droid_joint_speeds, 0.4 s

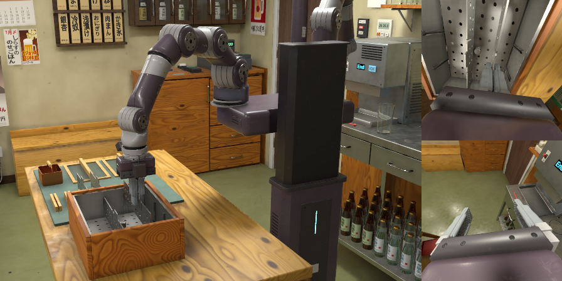R joints 59 4 21 133 122 46 6, 370 -446 1181, 84 -22 -50, -11 -96 24, 94. L joints 122 48 24 69 0 39 58, -194 594 948, 0 0 -100, -1 -100 0, 6. Torso joints 818. Base. Camera -1387 914 1464, 88 -40 -28, -41 -91 0

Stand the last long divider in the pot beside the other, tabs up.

[0.00, 0.00, 0.00, 0.00, 0.00, 0.00, 0.00, 0.00, 0.00, 0.23, 0.03, -0.13, 0.00, -0.12, 0.00, 1.00, 0.000, 0.000, 0.000, 0.000]
